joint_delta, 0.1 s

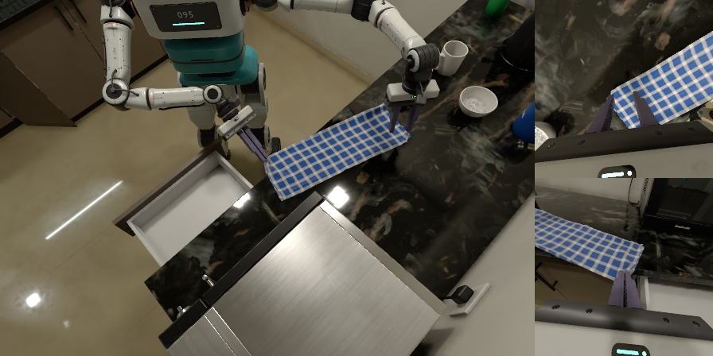R joints 68 2 -96 96 -164 57 70, 471 221 932, 59 59 -56, 71 -71 0, 3. L joints 47 83 -35 70 -98 93 -12, 403 660 994, 11 3 -99, 8 -100 -2, 44. Torso joints 400. Camera 1028 339 1900, -44 -9 -89, -4 100 -9

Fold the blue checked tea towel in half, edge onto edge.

R500499500499501500499497 L488525505557529491593500
